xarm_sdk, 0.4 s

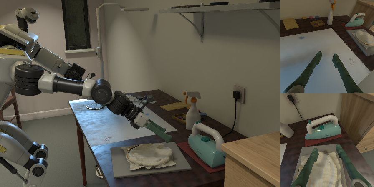R 721 -731 888, 76 -4 -64, -5 -100 0, 66. L 557 -163 882, 71 -38 -60, -47 -88 0, 40. Camera 335 -1779 1379, 25 93 -27, 96 -27 -3
right.set_servo_cartesian([720.8, -730.6, 887.6, 180.0, -49.9, -2.9])
right.set_gripper_position(455)
left.set_servo_cartesian([557.4, -162.6, 882.0, 179.9, -53.1, -28.0])
left.set_gripper_position(276)

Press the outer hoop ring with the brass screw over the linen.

right.set_servo_cartesian([731.6, -731.7, 875.7, 180.0, -49.9, -3.4])
left.set_servo_cartesian([557.7, -162.3, 881.8, 179.9, -53.1, -28.0])
